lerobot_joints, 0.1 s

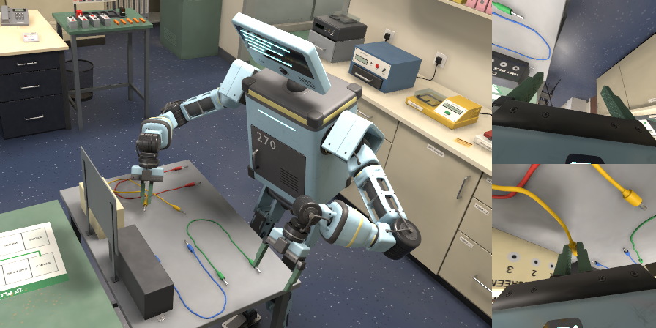R joints 44 52 -38 110 63 -72 -10, 476 -255 64, 32 35 -88, -75 66 -1, 13. L joints 50 62 -30 122 54 -87 42, 480 352 182, 51 0 -86, 0 100 0, 110. Torso joints 494. Base. Camera 1315 937 1196, -63 -55 -54, -71 70 11
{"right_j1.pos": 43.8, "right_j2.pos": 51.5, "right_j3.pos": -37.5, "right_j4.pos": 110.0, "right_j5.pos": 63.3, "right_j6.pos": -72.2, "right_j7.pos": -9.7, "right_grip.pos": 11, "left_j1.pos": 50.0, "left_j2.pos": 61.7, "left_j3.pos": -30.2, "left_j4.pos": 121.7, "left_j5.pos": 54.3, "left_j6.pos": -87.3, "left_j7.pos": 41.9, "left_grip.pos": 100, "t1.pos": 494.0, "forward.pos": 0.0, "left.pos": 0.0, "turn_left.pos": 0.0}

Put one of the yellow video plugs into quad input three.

{"right_j1.pos": 41.0, "right_j2.pos": 53.4, "right_j3.pos": -35.7, "right_j4.pos": 114.1, "right_j5.pos": 57.9, "right_j6.pos": -71.8, "right_j7.pos": 1.8, "right_grip.pos": 0, "left_j1.pos": 50.0, "left_j2.pos": 61.7, "left_j3.pos": -30.2, "left_j4.pos": 121.7, "left_j5.pos": 54.3, "left_j6.pos": -87.3, "left_j7.pos": 41.9, "left_grip.pos": 100, "t1.pos": 494.0, "forward.pos": 0.0, "left.pos": 0.0, "turn_left.pos": 0.0}
